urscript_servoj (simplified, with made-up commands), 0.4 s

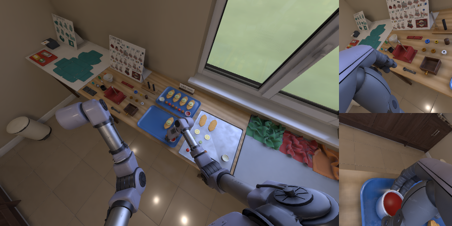R joints 11 -2 76 35 -86 -87, 436 -156 34, 0 0 -100, 7 100 0, 44, tips 14 16 125, 23 74 125, 5 75 125, -12 41 59, -27 39 53. L joints 37 -18 97 -18 -96 -2, 608 165 390, 0 0 -100, -100 0 0, 96, tips 15 12 123, 26 -105 124, 5 -106 125, -16 -106 122, -40 -102 103. Torso joints 758. Base. Camera 219 -28 913, 44 -20 -88, -42 -91 0
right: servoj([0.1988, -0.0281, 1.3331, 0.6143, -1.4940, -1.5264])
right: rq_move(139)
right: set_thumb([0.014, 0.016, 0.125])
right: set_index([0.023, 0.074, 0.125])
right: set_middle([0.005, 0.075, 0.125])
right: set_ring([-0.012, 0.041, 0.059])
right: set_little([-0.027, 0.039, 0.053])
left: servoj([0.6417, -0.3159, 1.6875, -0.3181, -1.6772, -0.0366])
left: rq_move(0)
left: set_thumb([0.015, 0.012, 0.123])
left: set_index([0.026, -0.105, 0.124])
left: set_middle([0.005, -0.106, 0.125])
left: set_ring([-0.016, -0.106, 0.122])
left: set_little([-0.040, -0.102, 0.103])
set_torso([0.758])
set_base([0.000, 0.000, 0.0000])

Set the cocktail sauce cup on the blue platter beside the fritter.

right: servoj([0.1939, -0.0273, 1.3341, 0.6147, -1.4887, -1.5298])
right: rq_move(134)
right: set_thumb([0.015, 0.015, 0.124])
right: set_index([0.023, 0.075, 0.125])
right: set_middle([0.005, 0.076, 0.125])
right: set_ring([-0.011, 0.041, 0.059])
left: servoj([0.6420, -0.3155, 1.6877, -0.3175, -1.6782, -0.0365])
